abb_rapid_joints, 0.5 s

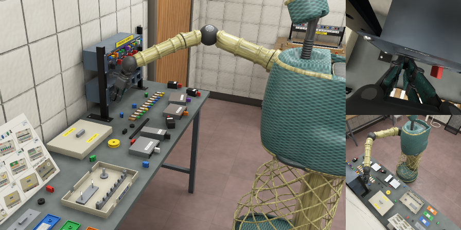R joints 106 10 58 64 -80 -58 53, 1007 28 996, 37 1 -93, 1 -100 0, 12. Torso joints 672. Base. Camera 83 1637 1851, 30 -83 -46, -93 -35 4
MoveAbsJ [105.8,10.0,58.3,64.3,-80.2,-57.7,52.5], vmax, fine, tool0;
g_MoveTo 11.5;
Set_torso [671.6];
Set_base [0.0,0.0,0.0];

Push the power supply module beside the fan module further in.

MoveAbsJ [105.9,10.0,58.2,64.6,-80.3,-57.6,52.8], vmax, fine, tool0;
g_MoveTo 26.7;
Set_base [-0.6,0.0,0.0];
